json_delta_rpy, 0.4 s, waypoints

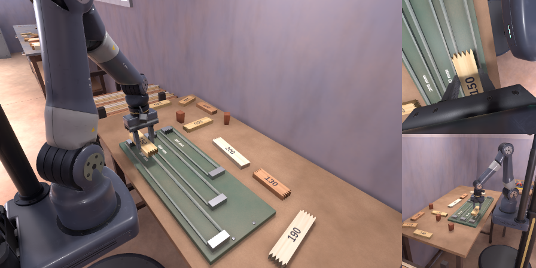R 306 160 92, 1 -9 -100, -100 -3 -1, 44. Base. Camera 41 -514 590, 52 66 -54, 80 -60 2

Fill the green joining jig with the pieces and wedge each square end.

{"arm": {"position": {"x": -4.5, "y": -2.9, "z": -15.6}, "rotation": {"roll": 0.0, "pitch": -0.1, "yaw": -1.1}, "grip": 0.31}}
